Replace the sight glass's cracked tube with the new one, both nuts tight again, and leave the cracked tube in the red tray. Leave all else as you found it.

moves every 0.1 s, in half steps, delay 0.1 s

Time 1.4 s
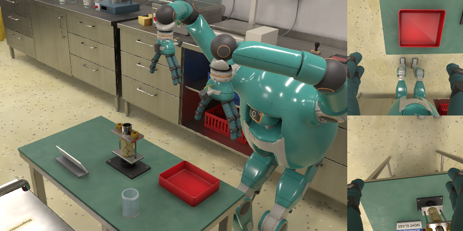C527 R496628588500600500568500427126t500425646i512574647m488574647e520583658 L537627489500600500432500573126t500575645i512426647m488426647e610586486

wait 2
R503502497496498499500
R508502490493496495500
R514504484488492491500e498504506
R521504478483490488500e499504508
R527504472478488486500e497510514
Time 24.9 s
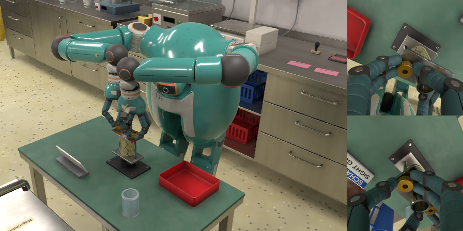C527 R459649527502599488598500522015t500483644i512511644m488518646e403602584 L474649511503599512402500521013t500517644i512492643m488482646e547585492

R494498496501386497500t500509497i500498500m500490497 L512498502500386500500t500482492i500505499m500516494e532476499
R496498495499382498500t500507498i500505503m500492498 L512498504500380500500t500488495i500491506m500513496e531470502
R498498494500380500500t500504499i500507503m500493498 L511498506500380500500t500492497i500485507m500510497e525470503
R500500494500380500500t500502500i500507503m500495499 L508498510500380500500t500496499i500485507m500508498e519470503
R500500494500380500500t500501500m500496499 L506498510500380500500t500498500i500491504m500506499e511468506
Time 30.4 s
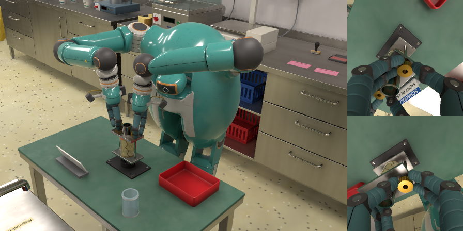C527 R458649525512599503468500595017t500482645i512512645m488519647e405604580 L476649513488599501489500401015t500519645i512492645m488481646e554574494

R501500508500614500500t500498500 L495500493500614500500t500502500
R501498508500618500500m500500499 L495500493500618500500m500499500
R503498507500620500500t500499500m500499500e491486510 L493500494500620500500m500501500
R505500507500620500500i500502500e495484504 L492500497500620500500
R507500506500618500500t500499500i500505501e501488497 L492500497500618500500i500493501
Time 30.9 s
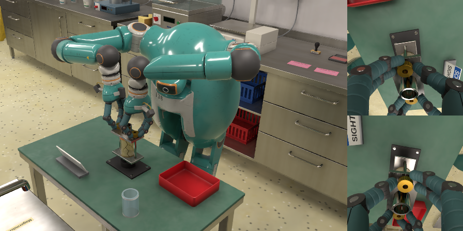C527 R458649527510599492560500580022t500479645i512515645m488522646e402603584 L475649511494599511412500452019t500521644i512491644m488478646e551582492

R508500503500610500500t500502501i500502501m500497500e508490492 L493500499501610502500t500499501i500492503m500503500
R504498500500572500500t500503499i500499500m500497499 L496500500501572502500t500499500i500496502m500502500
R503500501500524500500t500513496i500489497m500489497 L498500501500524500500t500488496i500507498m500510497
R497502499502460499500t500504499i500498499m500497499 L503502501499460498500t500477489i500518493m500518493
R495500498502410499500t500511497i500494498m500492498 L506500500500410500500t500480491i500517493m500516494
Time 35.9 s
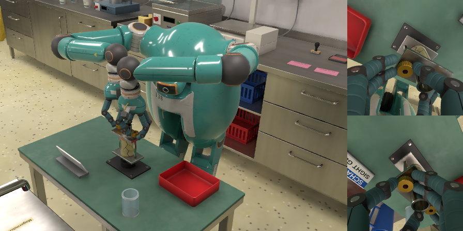C527 R459649527502599488598500518020t500481645i512518646m488519646e403601584 L474649511503599512403500524020t500518645i512483646m488481646e546585492

R494500496500386500500t500522490i500484494m500482493 L510500502500386500500t500482492i500511496m500514495
R496500495502382499500t500518492i500489496m500483494 L510500502500382500500t500479490i500513495m500516494
R498500494502380499500t500514494i500496499m500485495 L510498504500382500500t500482492i500509497e525470503
R498498494500380500500t500510496i500504502m500488496e508502488 L509498507500380500500t500486495i500500501m500513496e520466507
R500498496500382500500t500506498i500507503m500491497 L508498510502380499500t500490496i500495502m500510497e510466509
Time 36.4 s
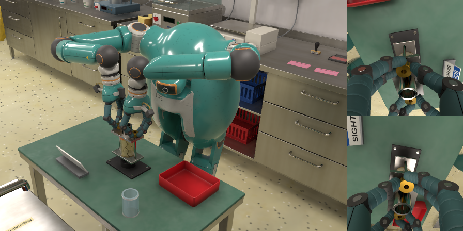C527 R458649526511599495541500591010t500485644i512506642m488518646e403604584 L475649511492599509424500435010t500515644i512494642m488482646e553580492

R500500496500388500500t500504499i500505502m500494498 L506498510502388499500t500493498m500507498
R501500497500426500500t500502499i500499499m500498499 L504500509500428500500t500497499i500499500m500503499
R500500500500476500500t500500499i500496498m500501500 L502500506500478500500t500500499i500502499m500499500
R498500505500540500500t500499499i500498498m500502500 L500500500500540500500t500501499i500501499m500498500
R499500509500592500500t500498499i500501499m500503500 L498500496500590500500t500502499i500499499m500497500
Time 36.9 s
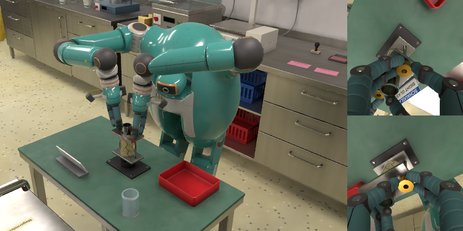C527 R458649525512599504468500595014t500483645i512509643m488519646e406604580 L476649512487599501489500401014t500518645i512491643m488481646e554574494

R500500511501614502500t500499500i500502500e483490522 L495500493500614500500
R501500508501618502500m500501500e486486519 L493500494500620500500m500499500
R503498507498618501500e492486512 L494500496500620500500m500501500
R505500507500620500500e496490506 L494502496500618500500
R509500505500620500500 L492500497500618500500
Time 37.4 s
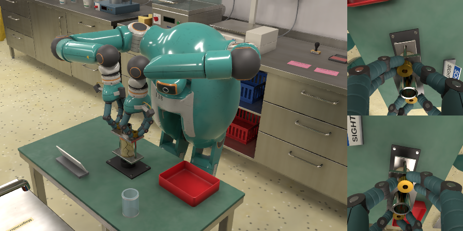C527 R458649527509599493560500580018t500480644i512510642m488522646e402602585 L475649511494599511412500452018t500520644i512491642m488479646e552581492

R508500503500612500500t500501501i500508504m500496500 L491500499500612500500t500503501i500492504m500503500
R505500502500572500500t500505499i500503503m500494499 L494500502500574500500t500499500i500495503
R503500501500522500500t500517493i500493498m500486495 L498500501500522500500t500488496i500504500m500510497
R497500499500460500500t500521491i500486495m500484494 L504500498498460501500t500476490i500516494m500518493
R495500498500410500500t500513495i500493498m500490497 L508500499498410501500t500474488i500519492m500521491
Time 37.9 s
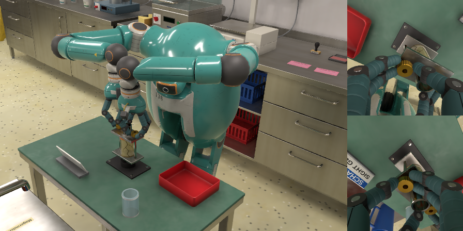C527 R459649527502599488598500518015t500483644i512512645m488518646e403600584 L474649511503599512403500525017t500519644i512487645m488482646e545585492

R496498495502384499500t500510496 L511498500500386500500t500481492i500510496m500518493e534474499
R498498494502380499500t500507498i500504503m500492498 L512498504500380500500t500484494i500502500m500515495e530470500
R498498494499380498500t500504499i500506502m500494498 L511500506500380500500t500490496i500491505m500512496e527470502
R498500494499380498500t500502500i500506503m500496499 L510500509500380500500t500494498i500487506m500509497e519470505
R500500494500380500500t500501500m500497499 L508500510500380500500t500496499i500487506m500507498e512468508
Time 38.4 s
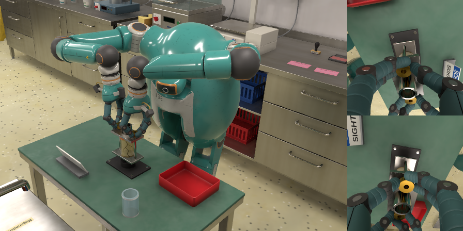C527 R458649526511599495541500591012t500484644i512508644m488519646e402603584 L475649511492599509424500435008t500515644i512499641m488481646e553580492

R502500495500390500500t500501500i500502501m500498500 L505500511500388500500t500498499i500492503m500505499
R501500497500428500500t500501500i500499499m500499500 L503500507502426499500t500498499i500504498m500501499
R500500500500476500500t500500499m500501500 L502500504502476499500t500499499i500508496m500499500
R500500504500540500500t500499499i500500499m500502500 L500500500500540500500t500500499i500506497m500497500
R501500508498592501500t500497500i500503500m500504500e484492520 L498500496500590500500t500502499i500501498m500496500
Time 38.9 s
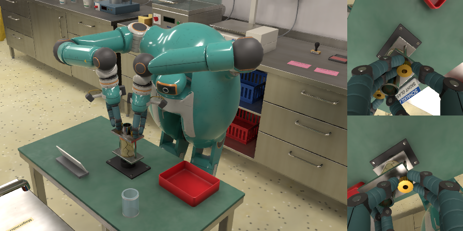C527 R458649525512599504468500595016t500482645i512511645m488519647e405604580 L476649512488599502489500401014t500518644i512493644m488481646e554574494

R501500508499614503500t500498500e483488522 L495500493501614502500t500502500i500499499
R499500509500618500500t500499500m500501500e488488518 L493500494501620502500i500498500m500499500
R503500507500618500500i500503500m500499500 L493500494500620500500m500501500
R505500507500618500500i500505501 L492500497500618500500
R507500506500618500500t500499500i500506501 L490500498500618500500
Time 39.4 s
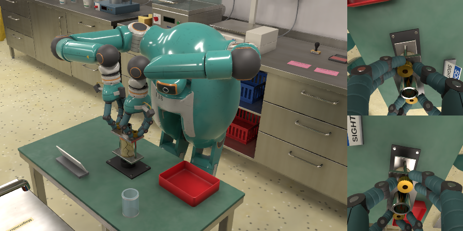C527 R458649527510599492560500580021t500479645i512514645m488522647e402602585 L475649511494599511412500453018t500520644i512493642m488478646e552581492

R506500504500612500500t500502501i500503502m500496500 L493500499500612500500t500499501i500490504m500503500
R504500500500574500500t500507498i500496499m500494498 L496500500500574500500t500496499i500495502m500504499
R502500499500524500500t500502500i500499501m500497500 L498500501499522503500t500483494i500508498m500514496
R497500499500460500500t500506498i500495499m500494499 L503502501498458501500t500473486i500520491m500521491e513486499
R495500498502408499500t500512496i500492498m500490497 L509500501500408500500t500480491i500515494m500516494
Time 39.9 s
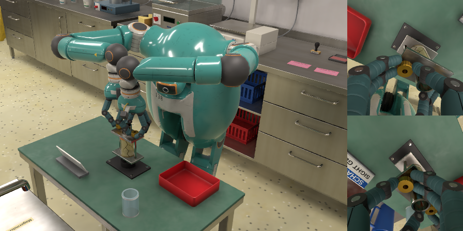C527 R459649527502599488598500521019t500481645i512516646m488519646e403601584 L474649511502599512402500521012t500516644i512492644m488482646e547585492

R494500496502386499500t500514495i500491497m500488496 L512498502500386500500t500486495i500504500m500513496
R496498495500382500500t500510497i500494498m500490497e499504503 L512498504500382500500t500490497i500491506m500511497
R498498494499380498500t500506498i500501500m500492498 L511500506500380500500t500493498i500487507m500509498
R498498494500380500500t500504499i500503501m500493498 L510500509502380499500t500496498i500487506m500507498
R500500494500382500500t500502499i500505501m500495498 L506500510502380499500t500498499i500492503m500505499e510466509
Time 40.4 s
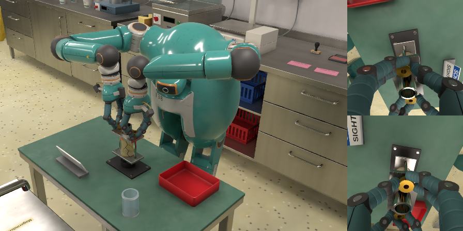C527 R458649526512599496531500595013t500484645i512509644m488519647e403603583 L475648511491599508432499427011t500516644i512495644m488481646e554579492

R500500494500388500500t500501500i500503501m500496499 L505500511500386500500t500498499i500498500m500503499
R501500497500426500500i500499500m500499500 L503500507500426500500t500498500i500503499m500501500
R500500500500478500500t500500499i500498499m500501500 L502500504500478500500t500499500i500504498m500499500
R500500504500540500500t500499499i500500499m500503500 L499502498500540500500t500500499i500501499m500497500
R499500507500590500500t500498500i500502500m500504500e484492520 L498500494500590500500t500502499i500498499m500496500
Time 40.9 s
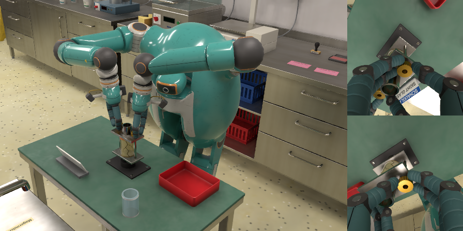C527 R458649525512599504469500595016t500482645i512511645m488519647e406604580 L476648513488599501489500401015t500518645i512492645m488481646e554574494

R499500509498614501500t500497500i500504500m500504500 L495500493500614500500t500503500i500496500m500495500
R501500508498618501500i500503500m500502500 L493500494500618500500m500498500
R504502509500618500500i500505501 L493502494500618500500m500502500
R505500507502620499500t500499500i500506502m500499500 L492500497500618500500i500498500
R508498503500620500500i500506502e503482497 L492500497500620500500i500492501m500502500e468516502
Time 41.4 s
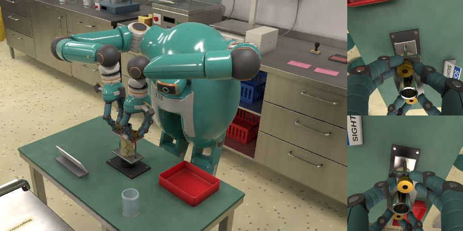C527 R458649527510599492560500580023t500478645i512515644m488523647e402602585 L475649511494599511412500452021t500521645i512489645m488477646e552582492

R508500503500612500500t500503501i500501502m500495500 L493500499500612500500t500498501i500494502m500503500
R505500502500572500500t500507498i500496499m500494498 L496498500500572500500t500498500i500498501m500502500
R501500502500522500500t500502500i500498500m500496499 L498500501500522500500t500488495i500509497m500509497
R497498499500460500500t500509497i500493498m500492498 L503500501500460500500t500478490i500520493m500517494
R495498498502410499500t500514494i500490496m500488496 L507500501500410500500t500479490i500518493m500516494
